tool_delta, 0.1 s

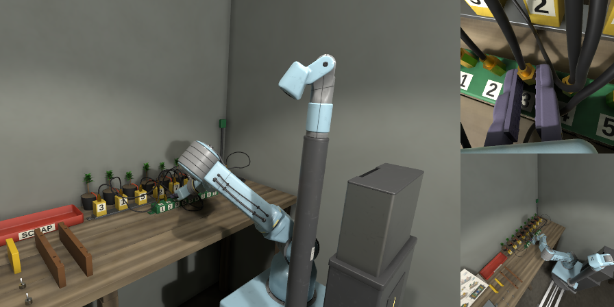R -216 460 1125, -82 49 29, 34 1 94, 13. Base. Camera 510, 1 23 97, 100 -5 0

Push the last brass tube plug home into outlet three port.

R489499507500496499487 B500500500
